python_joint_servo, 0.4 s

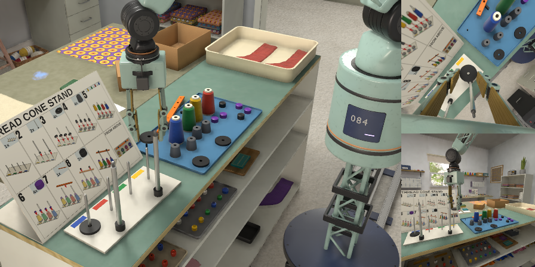R joints 39 45 98 0 38 -72, 653 -512 182, -1 1 -100, -53 85 1, 57. Torso joints 277. Base. Camera 1592 202 931, -73 -42 -54, -50 87 1
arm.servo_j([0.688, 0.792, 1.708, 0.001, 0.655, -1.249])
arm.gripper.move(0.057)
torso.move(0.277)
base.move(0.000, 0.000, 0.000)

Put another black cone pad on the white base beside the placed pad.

arm.servo_j([0.658, 0.841, 1.570, 0.006, 0.733, -1.538])
arm.gripper.move(0.052)
